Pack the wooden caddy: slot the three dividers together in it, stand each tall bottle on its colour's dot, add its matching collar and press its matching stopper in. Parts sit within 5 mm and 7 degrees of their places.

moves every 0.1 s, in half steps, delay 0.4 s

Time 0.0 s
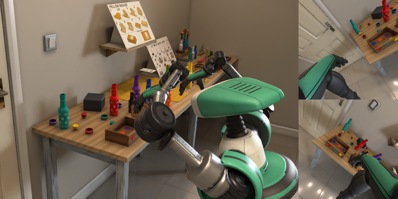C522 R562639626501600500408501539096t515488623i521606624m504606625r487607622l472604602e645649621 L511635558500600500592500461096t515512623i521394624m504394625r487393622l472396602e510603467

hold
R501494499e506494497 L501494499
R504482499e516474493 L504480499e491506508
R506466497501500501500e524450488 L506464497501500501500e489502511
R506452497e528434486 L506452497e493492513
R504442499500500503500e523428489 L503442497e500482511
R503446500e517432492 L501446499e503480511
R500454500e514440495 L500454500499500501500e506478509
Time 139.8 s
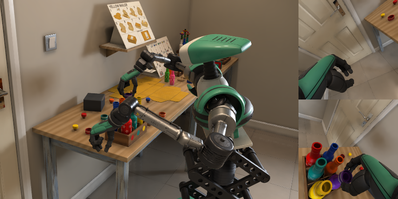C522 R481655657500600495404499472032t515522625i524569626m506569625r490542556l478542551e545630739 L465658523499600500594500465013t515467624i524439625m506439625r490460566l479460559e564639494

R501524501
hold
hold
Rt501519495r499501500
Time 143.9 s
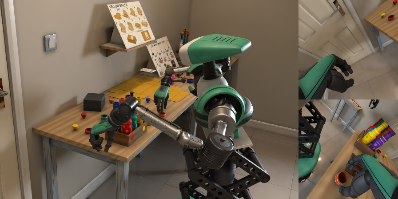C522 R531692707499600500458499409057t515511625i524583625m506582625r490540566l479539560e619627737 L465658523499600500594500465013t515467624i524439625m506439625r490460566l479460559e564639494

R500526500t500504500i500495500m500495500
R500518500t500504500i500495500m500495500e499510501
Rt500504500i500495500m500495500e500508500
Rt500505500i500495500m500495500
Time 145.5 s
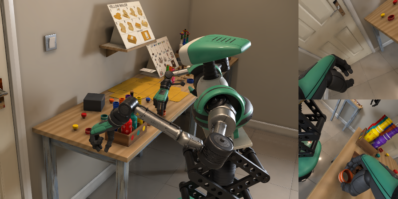C522 R530693706499600500458500409033t515522624i524570625m507570625r491540561l479540555e618628738 L465658523499600500594500465013t515467624i524439625m506439625r490460566l479460559e564639494

R446420441499522499500
R441426437497528500500t502517496r499501499l500501498e429504530
R439434434499534501500
R439438434499538501500
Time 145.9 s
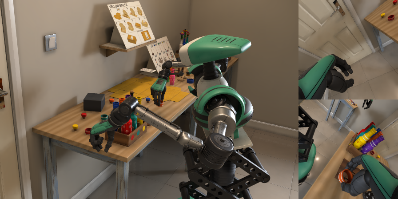C522 R524677699499600500452500412033t515522624i523570625m506570625r491540558l479540553e616627739 L465658523499600500594500465013t515467624i524439625m506439625r490460566l479460559e564639494

R439444431500538500500t501517496r500501499
R436446431500538500500
R433450428500538500500
R432452427499538501500r500502499
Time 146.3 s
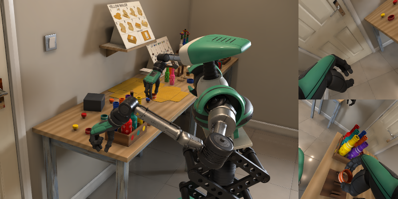C522 R511661685500600499433499426033t516522624i523570625m506569625r490541557l478541551e597627746 L465658523499600499594500465013t515467624i524439625m506439625r490460566l479460559e564639494

R430454423499534501500
R430458420499528501500e351498453
R429464418500522500500
R430472420500518500500
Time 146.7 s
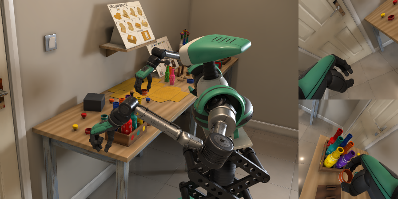C522 R498651671500600499416500445033t516522624i523570625m506569625r490542556l478541551e568629747 L465658523499600499594500465013t515467624i524439625m506439625r490460566l479460559e564639494

R432484421500512500500
R442498434500508503500
R458516454
R478522474499502501500
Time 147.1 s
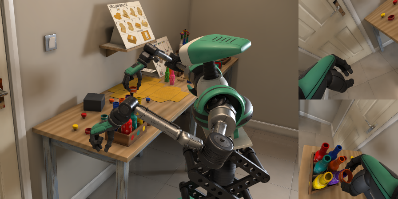C522 R484644655501600498408500460033t516522624i523570625m506569625r490543556l478541551e540629736 L465658523499600499594500465013t515467624i524439625m506439625r490460566l479460559e564639494

hold
hold
hold
hold
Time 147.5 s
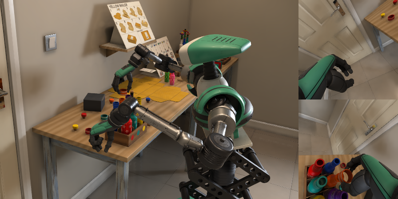C522 R474645644501600497407500463033t516522624i523570625m506569625r490543556l478541551e529629727 L465658523499600500594500465013t515467624i524439625m506439625r490460566l479460559e564639494

R500512503499500501500
R500524503
R500532503499500501500
R501534501t500517496
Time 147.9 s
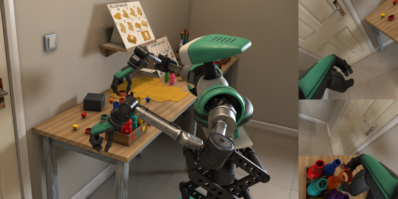C522 R474646644500600497407499464033t516522624i523570625m506569625r490543556l478541551e529629727 L465658523499600500594500465013t515467624i524439625m506439625r490460566l479460559e564639494

R501540501
R500548500
R500554500
R501554499
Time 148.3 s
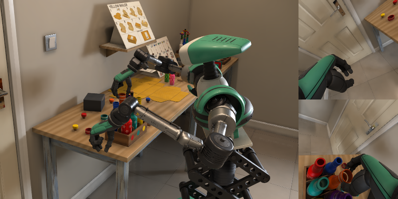C522 R474651644500600496407498464033t516522624i523570625m506569625r490543556l478541551e531632728 L465658523499600500594500465013t515467624i524439625m506439625r490460566l479460559e564639494

R501548501e510512507
R501540501e508508506
R500524500
R501510499
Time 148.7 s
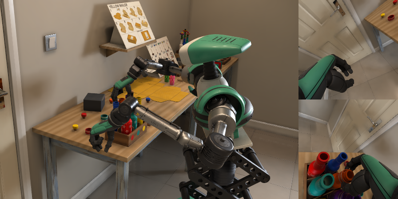C522 R474662644500600496407498464033t515522624i523570625m506569625r490543556l478541551e532636730 L465658523499600500594500465013t515467624i524439625m506439625r490460566l479460559e564639494

hold
hold
hold
R500500500t500509499i500495499m500496499
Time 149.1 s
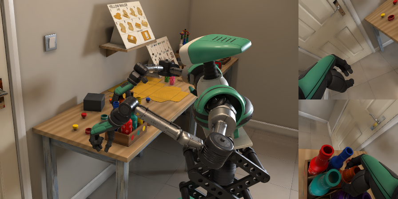C522 R474667644499600496407498464033t515522624i523570625m506569625r490543556l478541551e533637730 L465658523499600500594500465013t515467624i524439625m506439625r490460566l479460559e564639494

R500498500t501500500i500499500m500499500
Rt500499500i500501500m500501500
Rt500499500i500502500m500502500
Rt500499500i500503500m500503500
R500494500t500498500i500503500m500503500
R500474500t500492500i500508500m500509500r500498504l500500502
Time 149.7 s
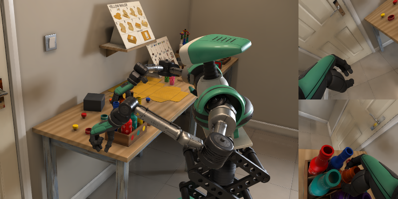C522 R474667644500600496407498464036t515519625i524571626m506570625r490543556l478541551e533637730 L465658523499600500594500465013t515467624i524439625m506439625r490460566l479460559e564639494

R499448501i500509500m500509500l500499503
R493422501500498500500r500498507l501498506
R483408500500496500500r500500504l500499504
R463426497500492500500r500500504
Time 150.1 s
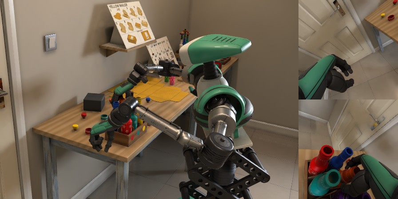C522 R474665644500600496407498464043t515517625i524575626m506575625r490543556l478541551e533636730 L465658523499600500594500465013t515467624i524439625m506439625r490460566l479460559e564639494

R445458495500486500500l500500502e474480473
R419504495500476500500r500500502
R404540496501466501500r500500502
R400576494501452501500l500500502
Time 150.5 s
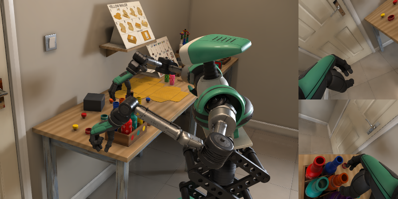C522 R471649644499600496408498461056t515511625i524582626m506582625r490541563l478540556e529632727 L465658523499600500594500465013t515467624i524439625m506439625r490460566l479460559e564639494

R402592494501444501500r500499501
R411606495501442501500r500499501
R421614496501448501500l501499501
R435618496500460503500
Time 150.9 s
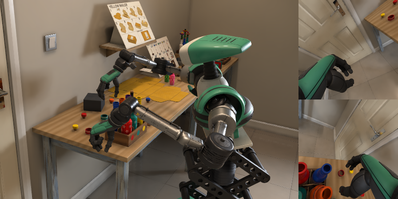C522 R453655643500600497419498441056t515511625i524582626m506582625r490541565l478540558e523634720 L465658523499600499594500465013t515467624i524439625m506439625r490460566l479460559e564639494

R449614496500472503500
R467596498500484503500e489530466
R483570500500492503500
R494536500
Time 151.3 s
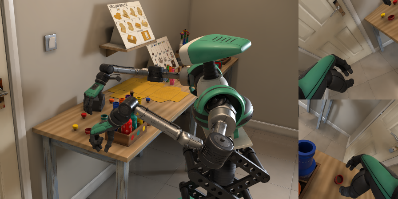C522 R436677642501600498444498417056t515511625i524582626m506582625r490540566l479539560e517643709 L465658523499600499594500465013t515467624i524439625m506439625r490460566l479460559e564639494

R500514500
hold
R501500501
hold
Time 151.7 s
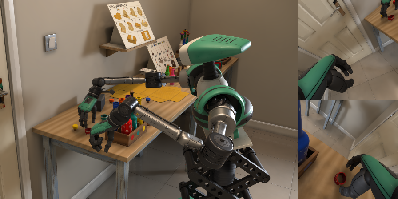C522 R432692642500600498451498413056t515511625i524582626m506582625r490540566l479539560e515648704 L465658523499600500594500465013t515467624i524439625m506439625r490460566l479460559e564639494

hold
R500510500t500503500i500497500m500497500
R503522500t500505500i500495500m500495500
R503530500i500495500
R500530500t500504500i500495500m500495500
R500526500t500504500i500495500m500495500
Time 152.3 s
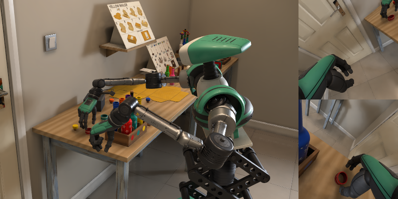C522 R432692642499600498450497413056t515511625i524582626m506582625r490540566l479539560e515649704 L465658523499600500594500465013t515467624i524439625m506439625r490460566l479460559e564639494

R500518500t500504500i500495500m500495500
R500508500t500504500i500494500m500495500
Rt500505500i500494500m500495500
Rt500505500i500494500m501495500
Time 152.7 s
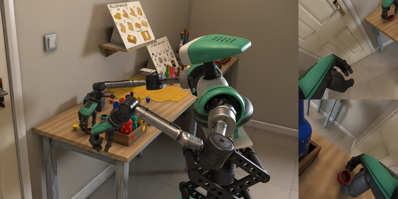C522 R432697642499600498450498413046t515516625i524577626m506577625r490540566l479539560e516651703 L465658523499600500594500465013t515467624i524439625m506439625r490460566l479460559e564639494

Rt500500499i500499500m501498500
Rt501507499i499497499m500497499r500500499l500500499
Rt501515497i499494498m499495498r500500497l500500497
Rt502520496i499491498m499493497l501500497
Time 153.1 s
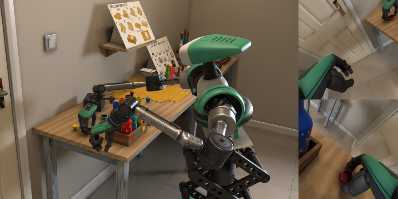C522 R432700642499600498450498413035t515520625i524570626m506570626r490540566l479539560e516652703 L465658523499600500594500465013t515467624i524439625m506439625r490460566l479460559e564639494

R503486500m500493497r500500497
R503464500t501518496i499490498m500492497r500500497l501501497
R503430500500496500500
R506400497500492500500r500500497
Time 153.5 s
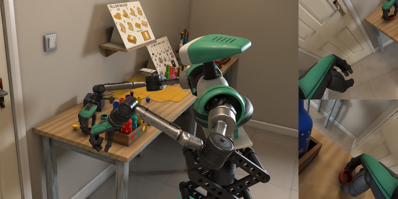C522 R432700642499600498450498413033t515521624i524569625m506569625r490540564l479539558e516652703 L465658523499600500594500465013t515467624i524439625m506439625r490460566l479460559e564639494

R516380493500484500500r500500497l500500498e489446503
R528372489501476499500
R544372485501466499500t502518496r500501497l500500498
R557376478500458500500
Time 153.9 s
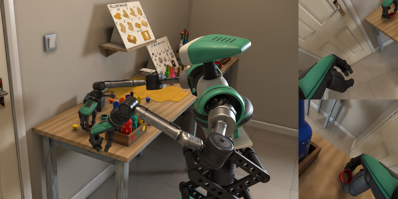C522 R432691642499600498452498412032t515521624i524569626m506569625r491540561l479540555e515648704 L465658523499600500594500465013t515467624i524439625m506439625r490460566l479460559e564639494

R571388473500452500500
R587402466499448499500r499501499l500501499
R602420462500452497500e499472501
R614436456501458499500
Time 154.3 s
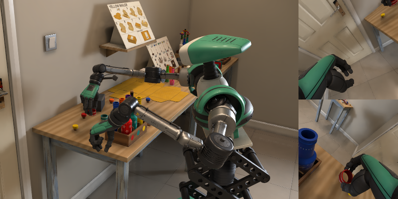C522 R439666640499600498469498405032t515521624i524569626m506569625r491540558l479540553e513637704 L465658523499600500594500465013t515467624i524439625m506439625r490460566l479460559e564639494

R618458455501466499500r500501499l500501499
R618480455499476499500
R600500462499486499500
R574516473500492497500
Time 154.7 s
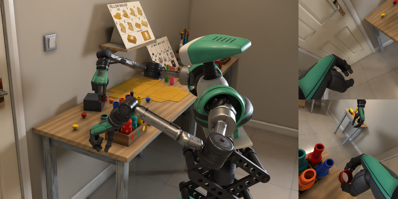C522 R454648634499600497498497400032t515521624i524569626m506569625r490541557l479540552e513633703 L465658523499600500594500465013t515467624i524439625m506439625r490460566l479460559e564639494

R543520484
R520514492
R506504497499500499500
hold
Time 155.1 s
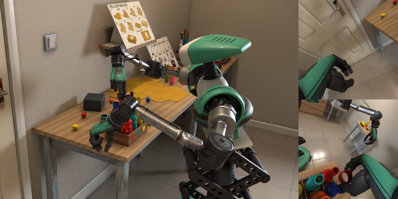C522 R478643624499600498517498401032t515521624i524569626m506569625r490542556l478541551e515634707 L465658523499600500594500465013t515467624i524439625m506439625r490460566l479460559e564639494

R500498500
R500500500
R499510501500500497500
R499524501500500494500e504504507
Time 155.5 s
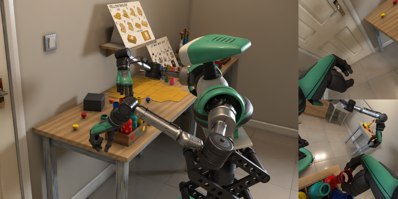C522 R482646623500600498518498402032t515521624i524569626m506569625r490542556l478541551e515636708 L465658523499600500594500465013t515467624i524439625m506439625r490460566l479460559e564639494

R499532501e504510507
R500532500
R500538500
R500546500
R501554501
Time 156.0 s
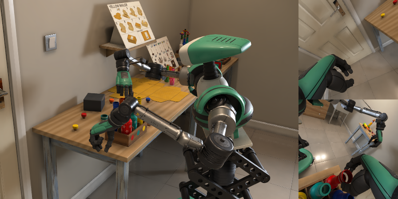C522 R482649623502600498518498402032t515521624i524569626m506569625r490542556l478541551e516637709 L465658523499600500594500465013t515467624i524439625m506439625r490460566l479460559e564639494

R501552501499500499500
R501548501
R500540500
R501522499
